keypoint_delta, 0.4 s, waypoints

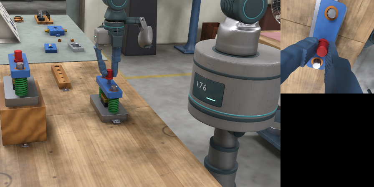R -65 421 1193, 0 100 0, 94 0 35, 19. Base. Camera 561, 3 38 92, 100 -7 0

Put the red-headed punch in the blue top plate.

R501510501516500506482500493 B500500500
